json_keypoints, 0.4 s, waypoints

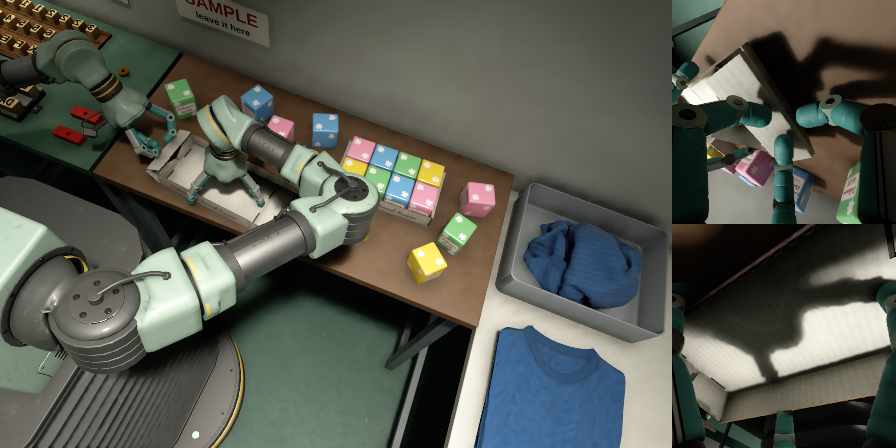R 432 -126 21, 2 12 -99, -91 -40 -6, 142, tips 0 -84 145, 75 44 143, -74 44 144. L 449 41 42, -5 -56 -83, 7 82 -56, 24, tips 0 20 133, 17 -10 133, -17 -10 133. Base. Camera 5 -469 907, 44 8 -90, 36 -93 9
{"right": {"points": [430.5, -140.6, 140.4, 506.3, -93.4, 26.4, 358.4, -159.0, 16.2], "thumb": [0.0, -84.1, 144.8], "index": [75.5, 44.5, 143.4], "middle": [-74.4, 43.9, 143.9]}, "left": {"points": [455.1, 108.7, 141.2, 450.2, 59.7, 29.6, 446.9, 23.2, 54.5], "thumb": [0.0, 20.2, 132.8], "index": [17.4, -10.1, 133.0], "middle": [-17.3, -10.2, 133.0]}, "base": [0.0, 0.0, 0.000]}

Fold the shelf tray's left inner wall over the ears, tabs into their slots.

{"right": {"points": [429.6, -145.3, 132.1, 504.6, -93.5, 19.6, 357.1, -159.5, 7.5], "thumb": [0.0, -83.2, 145.7], "index": [65.5, 37.5, 147.3], "middle": [-74.2, 42.8, 143.7]}, "left": {"points": [452.2, 69.9, 145.3, 447.5, 32.9, 29.2, 443.9, -5.5, 49.8], "thumb": [0.0, 20.0, 132.7], "index": [17.2, -9.9, 132.8], "middle": [-17.1, -10.1, 132.9]}, "base": [-0.1, -0.2, -0.001]}
